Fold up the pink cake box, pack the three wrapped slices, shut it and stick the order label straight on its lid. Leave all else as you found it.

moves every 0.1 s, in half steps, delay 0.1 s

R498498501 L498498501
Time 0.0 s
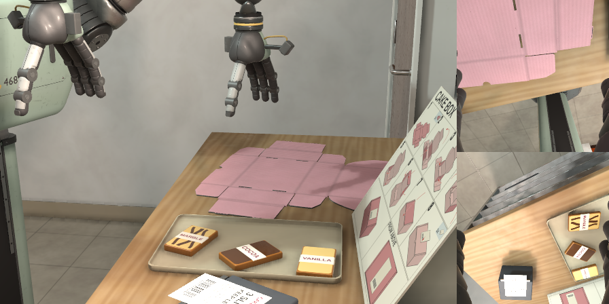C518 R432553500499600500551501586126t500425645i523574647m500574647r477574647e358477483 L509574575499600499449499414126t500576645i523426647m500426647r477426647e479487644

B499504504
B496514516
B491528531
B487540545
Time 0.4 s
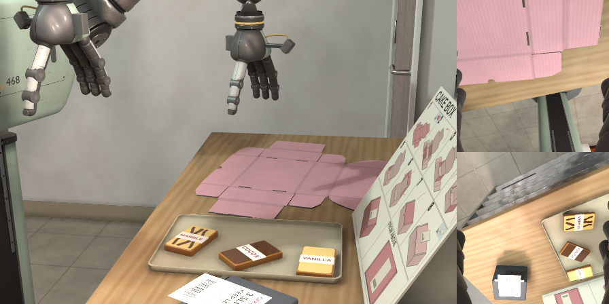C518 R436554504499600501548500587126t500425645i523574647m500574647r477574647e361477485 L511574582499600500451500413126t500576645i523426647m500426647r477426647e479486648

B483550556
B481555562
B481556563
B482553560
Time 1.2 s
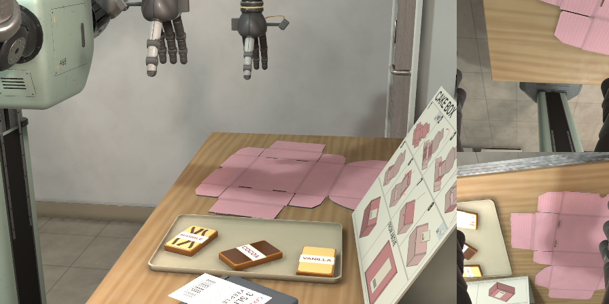C518 R467553578499600499518501598126t500425645i523574647m500574647r477574647e402477533 L514574675499600499482499402126t500576645i523426647m500426647r477426647e463486725

hold
hold
hold
hold
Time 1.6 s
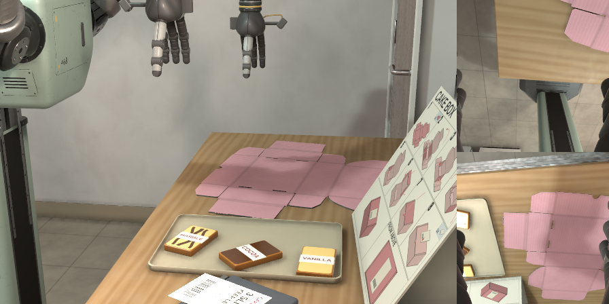C518 R468554578499600500517500599126t500425645i523574647m500574647r477574647e405477537 L513574676499600500483499401126t500576645i523426647m500426647r477426647e461486730

hold
hold
hold
hold
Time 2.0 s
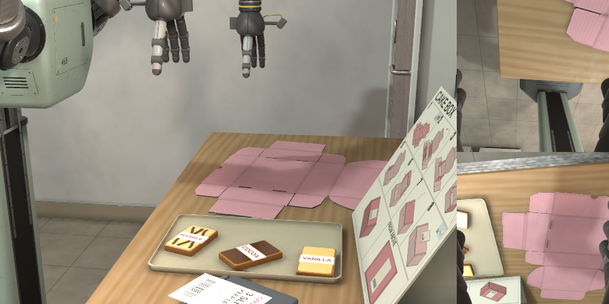C518 R468553580499600499517501599126t500425645i523574647m500574647r477574647e405477537 L513574678499600499483499401126t500576645i523426647m500426647r477426647e461486730

hold
hold
hold
R499496498
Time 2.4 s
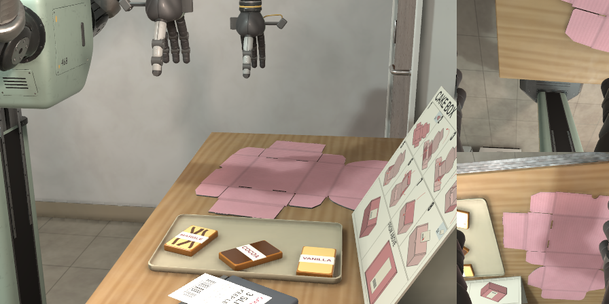C518 R468553579499600500517501599126t500425645i523574647m500574647r477574647e405477537 L513574677499600499483499401126t500576645i523426647m500426647r477426647e461486730

R501496492502500499500
R501494486503502497500e488500492
R501492480505502496500e481500490
R502490475506502495500e477502488
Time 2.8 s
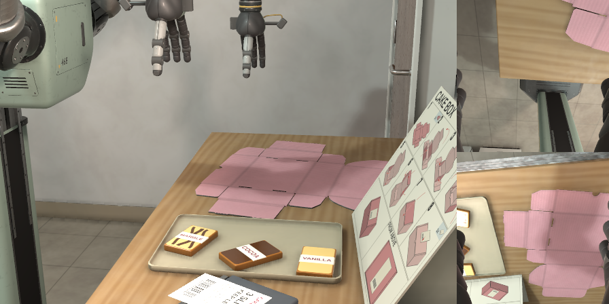C518 R468552577500600501518499598126t500425645i523574647m500574647r477574647e403477536 L513574677499600499483499401126t500576645i523426647m500426647r477426647e461486730

R504490468508502493500e474504485
R505488464509502492500e470504484
R504486459509502492500e467506481
R504486456511502491500e463508479
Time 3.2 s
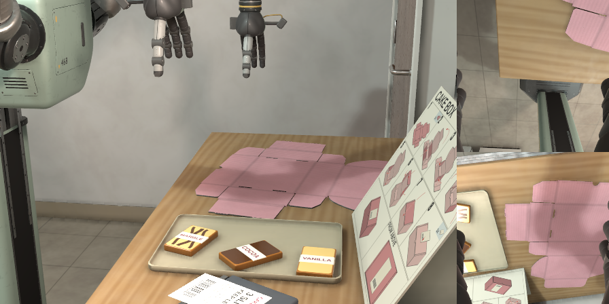C518 R470550570505600507519492598126t500425645i523574647m500574647r477574647e397478532 L513574677499600499483499401126t500576645i523426647m500426647r477426647e461486730

R505486451511500488500e459512477
R504486446514500485500e454516474
R501488443514500485500e452520473
R500490442515500484500e452524473
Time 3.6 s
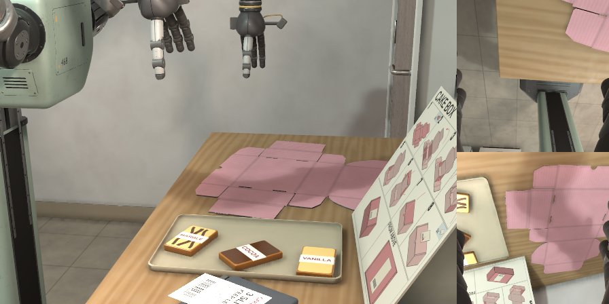C518 R472547559514597517518480596126t500425645i523574647m500574647r477574647e387480527 L513574677499600499483499401126t500576645i523426647m500426647r477426647e461486730

R500494439517500483500e451530471
R499496435517500480500e450536470
R496500435516498478500e450542470
R496506435517498477500e451550468
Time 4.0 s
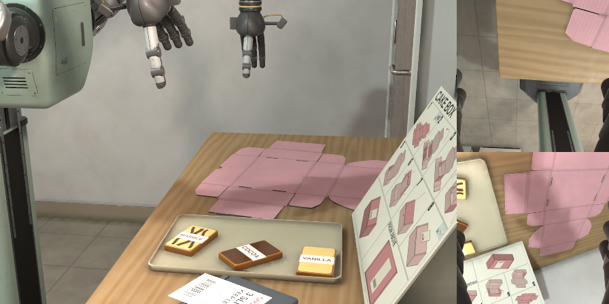C518 R472546544527592530514466593126t500425645i523574647m500574647r477574647e375487520 L513574677499600499483499401126t500576645i523426647m500426647r477426647e461486730

R496514435517500477500e454556468
R496522435514502477500e460562469
R497530439513502478500e465570469
R499538448513502478500e475576471
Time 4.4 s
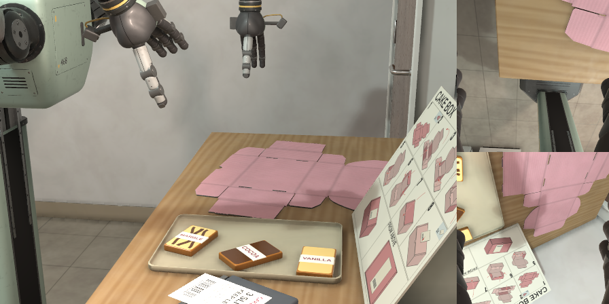C518 R472550530542581540507453588126t500425645i523574647m500574647r477574647e365500513 L513574677499600499483499401126t500576645i523426647m500426647r477426647e461486730

R503548455513500481500
R509554468510500484500
R515560481508498485500e504580478
R524564497507494486500e514584477
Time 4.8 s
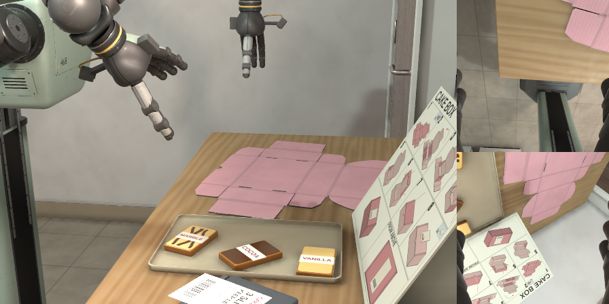C518 R474561520553570547500444583126t500425645i523574647m500574647r477574647e360517507 L513574677499600499483499401126t500576645i523426647m500426647r477426647e461487730

R532566512505492488500e530580482
R538566525504490489500e539576484
R545562540504486489500
R552558553501482489500e560566493
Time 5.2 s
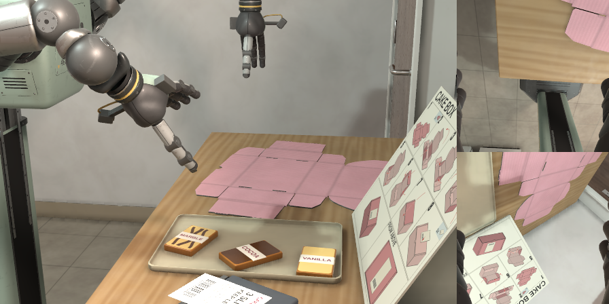C518 R481576523556563554489441580126t500425645i523574647m500574647r477574647e365534503 L513574677499600499483499401126t500576645i523426647m500426647r477426647e461487730

R555554563496480490500e568558499
R559544574492478491500e578546504
R558540582489476491500e582530506
R557534583486474491500e584520511
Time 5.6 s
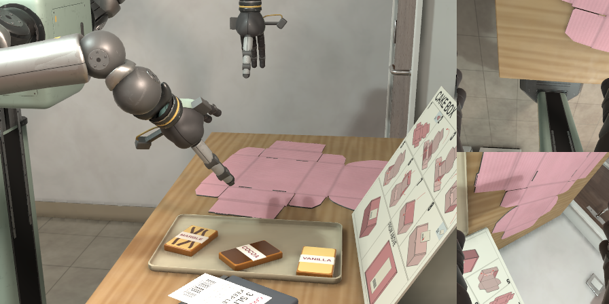C518 R494587537551561561472444578126t500425645i523574647m500574647r477574647e380546503 L513574677499600499483499401126t500576645i523426647m500426647r477426647e461487730

R556528586482472489500e590510515
R551522586480472489500e587498517
R547516581478472490500e583486523
R543512574475472490500e583476526
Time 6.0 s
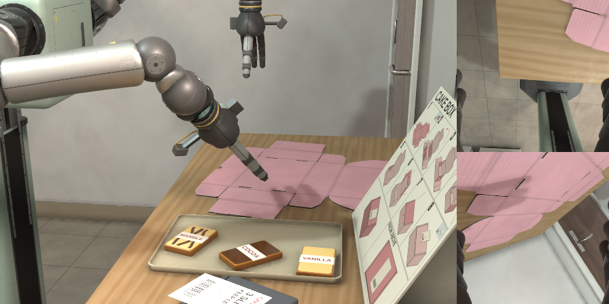C518 R506594555542565563451457576126t500425645i523574647m500574647r477574647e398548505 L513574677499600499483499401126t500576645i523426647m500426647r477426647e461486730

R541508568471474488500e579468527
R536504559468474488500e574466531
R532500549467474489500e571460533
R531498539465476491500e567448537
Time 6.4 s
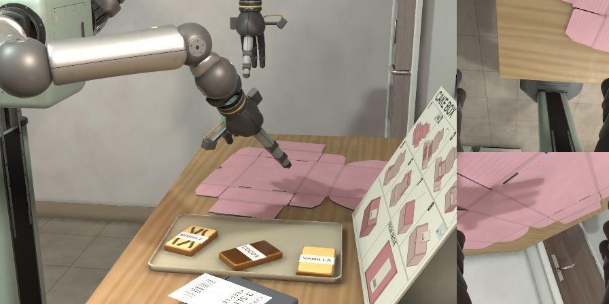C518 R515597568535575557433478571126t500425645i523574647m500574647r477574647e414542511 L513574677499600499483499401126t500576645i523426647m500426647r477426647e461486730

R528496526465478491500e557444538
R526492515464480489500e548444537
R524490500462482490500e540442537
R522488489462484490500e536444538
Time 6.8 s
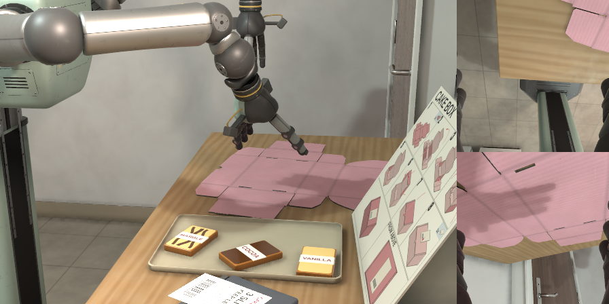C518 R522596573532585541421501561126t500425645i523574647m500574647r477574647e426530519 L513574677499600499483499401126t500576645i523426647m500426647r477426647e461486730

R521486479462484490500e529448536
R521484469461486492500e527450537
R517484459462490493500e520450535
R513482454466492495500e513454531
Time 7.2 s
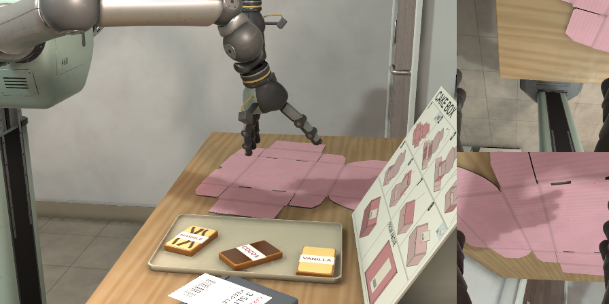C518 R527594567535592520415522548126t500425645i523574647m500574647r477574647e432518526 L513574677499600499483499401126t500576645i523426647m500426647r477426647e461486730

R509480452468494496500e511462528
R507478454470494497500e511470525
R507480457473496497500e508474522
R504480459476498497500e506476519
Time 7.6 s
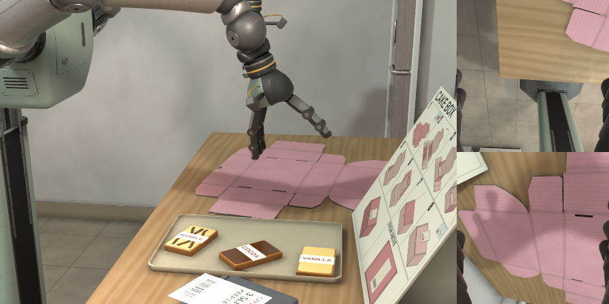C518 R529590556537593500414534537126t500425645i523574647m500574647r477574647e433510531 L513574677499600499483499401126t500576645i523426647m500426647r477426647e461486730

R502482466482498497500e504480517
R500484473486498499500
R500488482489498499500
R501490489493500498500
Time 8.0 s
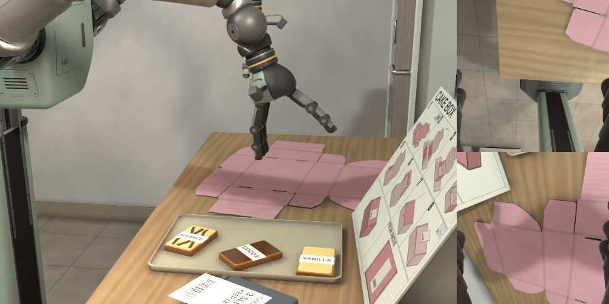C518 R530587548538592489413539531126t500425645i523574647m500574647r477574647e433505534 L513574677499600499483499401126t500576645i523426647m500426647r477426647e461487730

hold
R499498498
R497498500
hold
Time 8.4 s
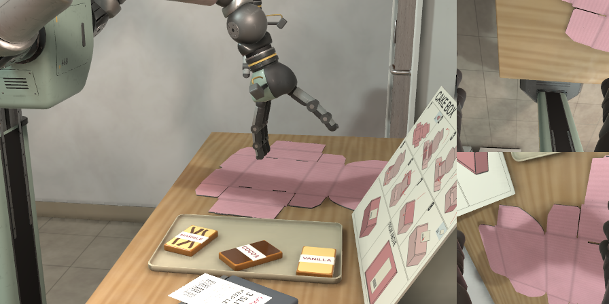C518 R531586547539591487414541530126t500425645i523574647m500574647r477574647e433504534 L513574677499600499483499401126t500576645i523426647m500426647r477426647e461487730

hold
hold
R497498503
R495496504
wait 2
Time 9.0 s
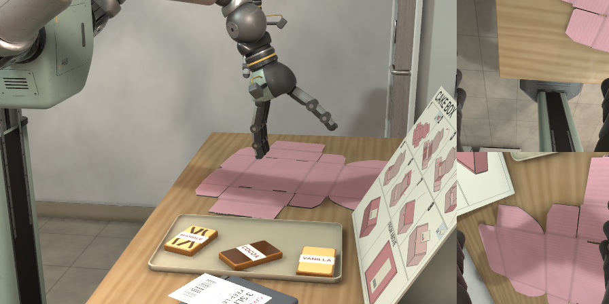C518 R530586547539591487414541530126t500425645i523574647m500574647r477574647e433504534 L513574677499600499483499401126t500576645i523426647m500426647r477426647e461487730

L500500500499498498500
L518504490495484497500
L535508480492470497500
L544510478490466495500
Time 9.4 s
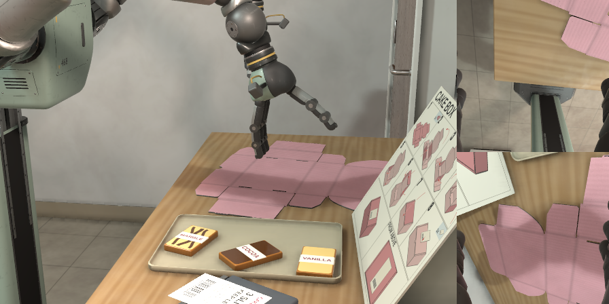C518 R530586547539591487414541530126t500425645i523574647m500574647r477574647e433504534 L516575675501600497491497400126t500576645i523426647m500426647r477426647e461488730

L547510475491464492500
L544508475491464492500
L541508475491464492500
L541508475488464492500
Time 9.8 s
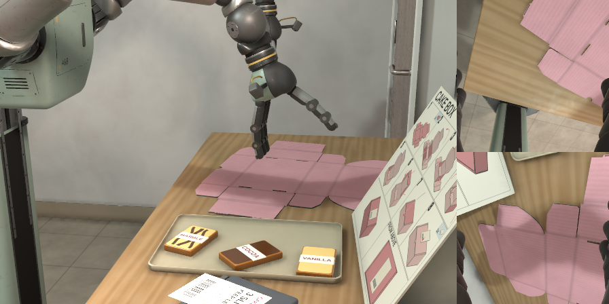C518 R530586547539591487414541530126t500425645i523574647m500574647r477574647e433504534 L527577670507599491518490402126t500576645i523426647m500426647r477426647e466492727

L544510475488464492500
L546510476491464492500
L544510475491464492500
L544510475489464494500
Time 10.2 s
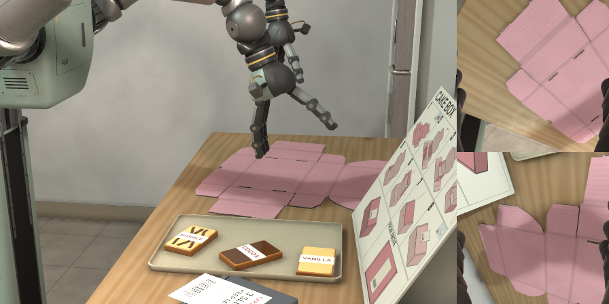C518 R530586547539591487414541530126t500425645i523574647m500574647r477574647e433504534 L537580664515598487543481412126t500576645i523426647m500426647r477426647e470497724

L544510475489464494500
L543510476491464492500
L543508473489464491500
L544508475489464491500
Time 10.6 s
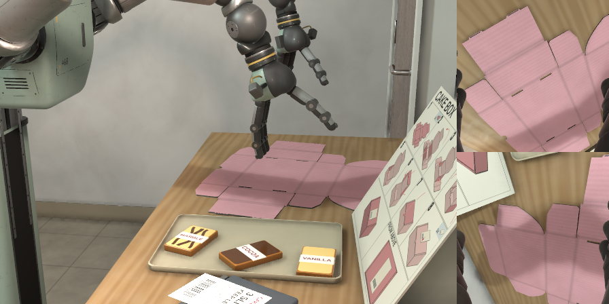C518 R530586547539591487414541530126t500425645i523574647m500574647r477574647e433504534 L548582658523596484565473429126t500576645i523426647m500426647r477426647e474502719

L543510476491464492500
L543510473489464494500
L543510473489464494500
L543508476491464492500
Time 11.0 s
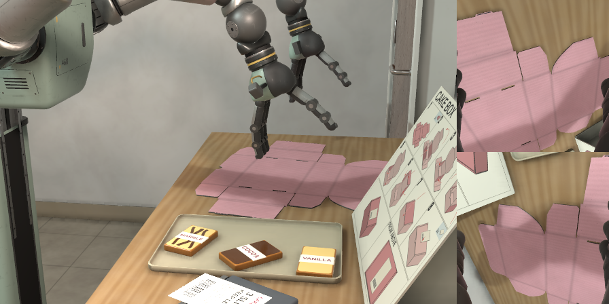C518 R530586547539591487414541530126t500425645i523574647m500574647r477574647e433504534 L558585652532594485580465451126t500576645i523426647m500426647r477426647e477507712

L540506476491466492500
L522504486493480495500
L506500498497494497500
hold
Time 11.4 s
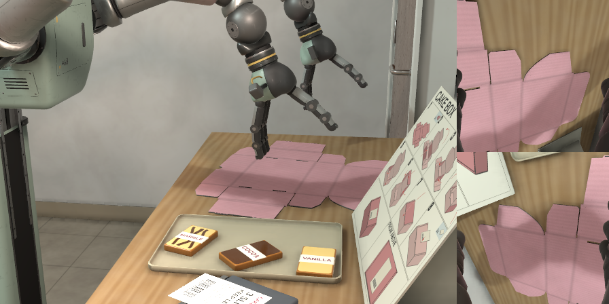C518 R530586547539591487414541530126t500425645i523574647m500574647r477574647e433504534 L566586648538592487587460470126t500576645i523426647m500426647r477426647e479512704

hold
hold
hold
L497498503
L495498504
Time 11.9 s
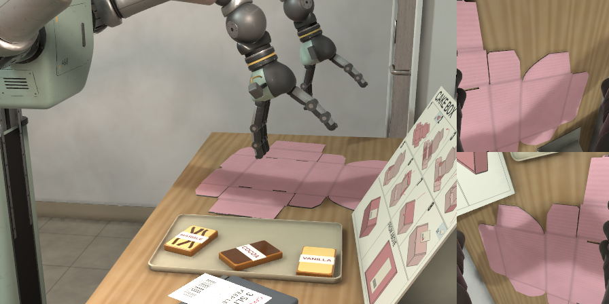C518 R530586547539591487414541530126t500425645i523574647m500574647r477574647e433504534 L566586648538591487586459470126t500576645i523426647m500426647r477426647e479512704

hold
hold
hold
R507518496t500502500i500499500m500499500r500499500 L510518502t500498500i500501500m500501500r500501500
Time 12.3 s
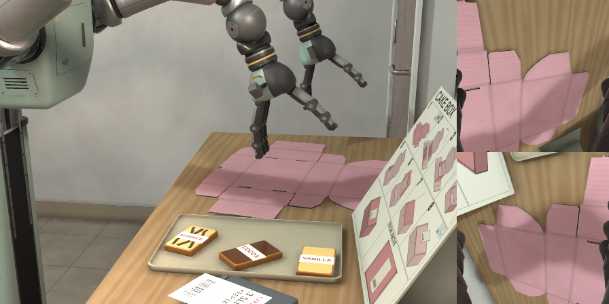C518 R530586547539591487414541530126t500425645i523574647m500574647r477574647e433504534 L565586649538591487586459470126t500576645i523426647m500426647r477426647e479512705

R518538490t500507502i500497501m500497501r500497501 L520536501t500493502i500504501m500504501r500504501
R522548486t500501500i500499500m500499500r500499500 L526548499t500499500i500501500m500501500r500501500
R521544487t500502500i500496500m500496500r500496500 L526546499t500497500i500503500m500503500r500503500
R519542489t500503499 L524542500t500497499i500504499m500504499r500504499
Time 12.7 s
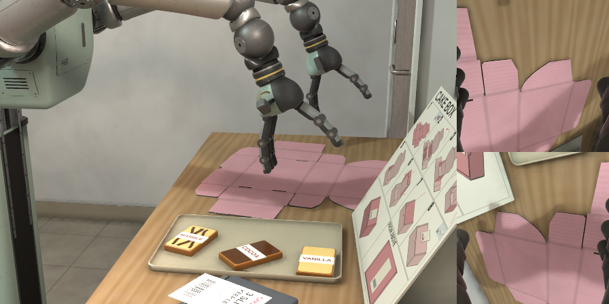C518 R534594545538592487414540530126t500428646i523572647m500572647r477572647e436508535 L570594649538592487586460470126t500572646i523428647m500428647r477428647e480517701

R518540490t500503499i500496499m500496499r500496499 L523540502i500504500m500504500r500504500
R519544489t500503499i500496499m500496499r500496499 L523542502t500497500i500504500m500504500r500504500
R521544487t500503500i500496500m500496500r500496500 L523544502t500497500i500505500m500505500r500505500
R518544490t500503500i500495500m500495500r500495500 L521544500t500497500
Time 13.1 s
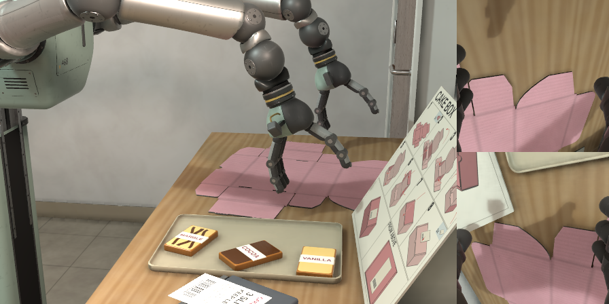C518 R539604542538591487414540530116t500432645i523566647m500566647r477566647e440514536 L576604648538592487586460470117t500568645i523434647m500434647r477434647e482525694

R515542493t500503500i500496500m500496500r500496500 L516542500t500497500i500504500m500504500r500504500
R505544496t500503500 L507542502t500497500
R498538501t500503500 L495538504
R497522503t500506502i500496501m500496501r500496501 L492524507t500498500i500502500m500502500r500502500
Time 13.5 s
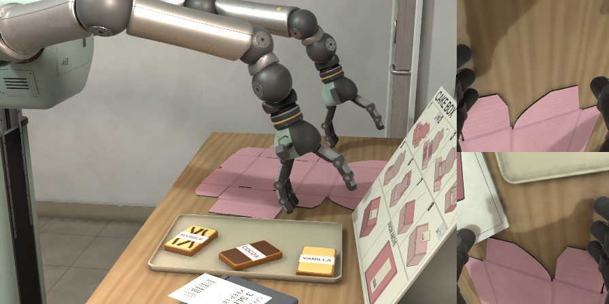C518 R542614540538591487414540530108t500435645i523561647m500561647r477561647e444520538 L580614648538592487586460470109t500565646i523438647m500438647r477438647e481534686

Rt500513502i500492501m500492501r500492501 L494506505t500489502i500507501m500507501r500507501
R497498503t500500499i500501500m500501500r500501500 Lt500499500i500500499m500500499r500500499
Ri500503499m500503499r500503499 Lt500495500i500502500m500502500r500502500
Lt500503498i500497499m500497499r500497499
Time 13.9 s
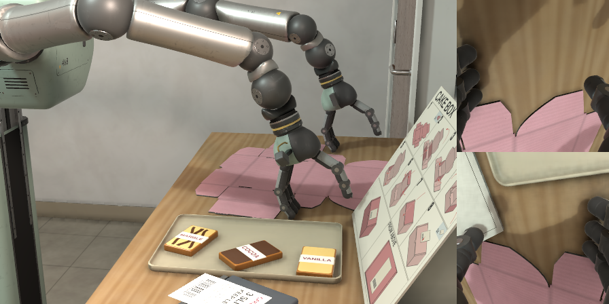C518 R541616540538591487414541530099t500441646i523558647m500558647r477558647e444522538 L579616648538591487586459470101t500560646i523442647m500442647r477442647e482536686

Lt500503499i500498500m500498500r500498500
Rm500501500r500502500 L491498505
L490498506
hold
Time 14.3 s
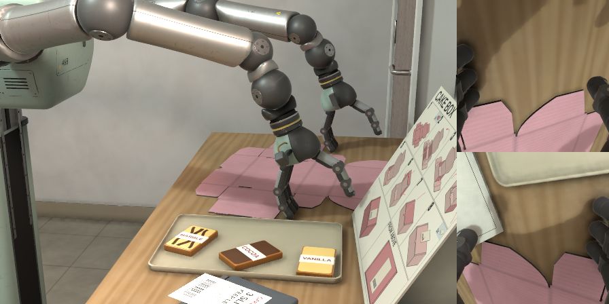C518 R541616540538591487414541530105t500437645i523561646m500561646r477560647e444522538 L579616648538591487586459470105t500562645i523439647m500439647r477439647e482536687

hold
hold
R488498505r500501500 L482500507
R478498508 L468500515
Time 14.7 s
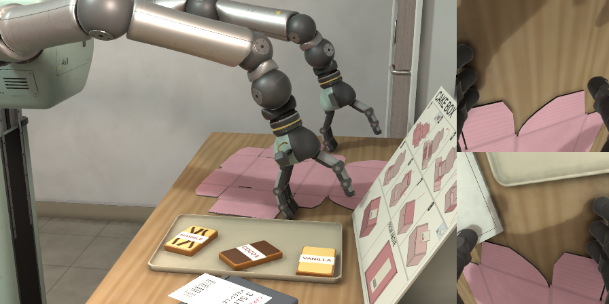C518 R541616540538591487414541530106t500437645i523561646m500561647r477561647e444522538 L579616649538591487586459470106t500562645i523439647m500439647r477440647e482535688

R471498515498498501500 L457500527500498500500
R469498522498496501500 L451500532500496500500
R467498526499496498500 L448500532500496500500r500498500e500480567
R464500526500496500500e484512479 L450500531500496500500e498480555
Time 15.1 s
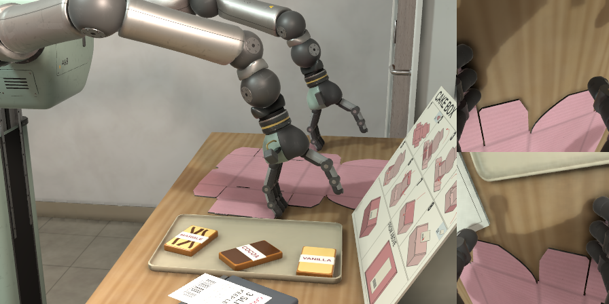C518 R536616544538591487413541528106t500437645i523561646m500561647r477560647e441521535 L570616654539591488587459472105t500562645i523439647m500440647r477441647e483530704

R463500527500496500500 L448500532500496500500r500497499
R464500526500496500500r500502499 L448502532500496500500r500496499
R463500527500496500500 L449502533
R464500529500496500500r500503499 L451502532501496502500m500499500r500496499
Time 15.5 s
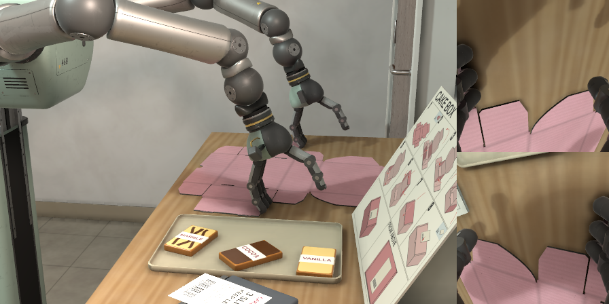C518 R528616549539591488412541526106t500437645i523561646m500561647r477560647e437521530 L559616660540591489587459475105t500563645i523439647m500440647r477441647e482525718

R466500527500496500500 L449502533m500498500r500496499
R466500527500496500500 L451502532500496500500r500495499
R464500526500494500500 L451502532500496500500
R464500526 L450502531500496500500
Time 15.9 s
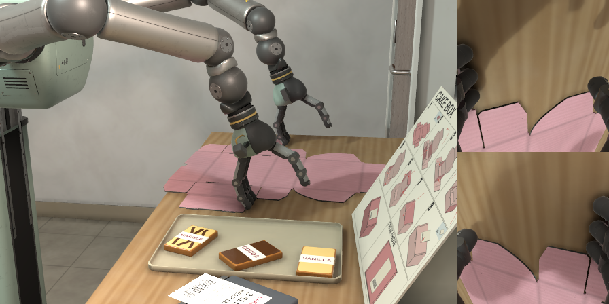C518 R520616555539591490412541523106t500437645i523561646m500561647r477560646e434521527 L548616667540591490588459477105t500563645i523439647m500440647r477440646e479524729

R463500527500496500500r500503500 L448504532500496500500m500497499
R464500529498496501500 L451504532
R464500526497496500500 L449504533501496502500e485492532
R466500527499496498500 L451504532e485492529
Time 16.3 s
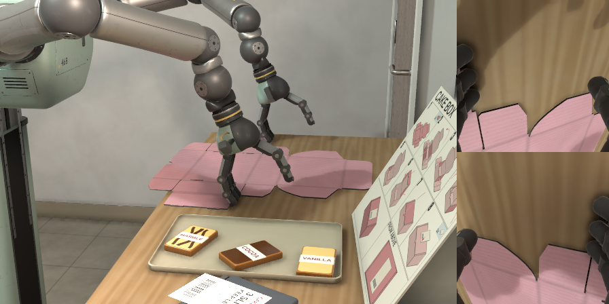C518 R513616561539591491411540520106t500437645i523561646m500561647r477561647e432520525 L538615673540591491589459480105t500563645i523439647m500440647r477440646e475523739

R464502526500496500500 L451504532502496499500r500495500
R464502526500494500500 L449504533502496499500
R463502527500494500500e497494500 L448504535500496500500
R469498525500496500500r500505499 L455502531501496502500r500494499
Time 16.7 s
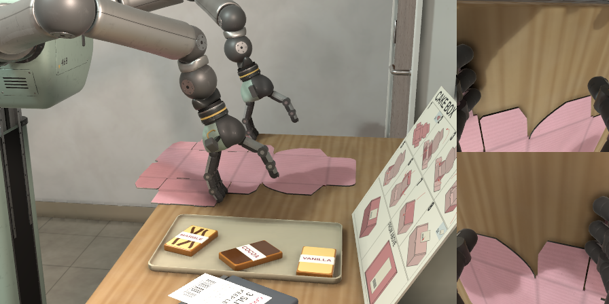C518 R506616567540591492410541517105t500437645i523561646m500560647r477559647e430520524 L527615679540591492590459483106t500563645i523439647m500439646r477441647e471522747

R496478514 L488482516
R524460500r500505499 L520464501m500499500r500494498
R523468496r500500499 L524468495m500501501r500500499
R507488499r500498500 Lr500503501
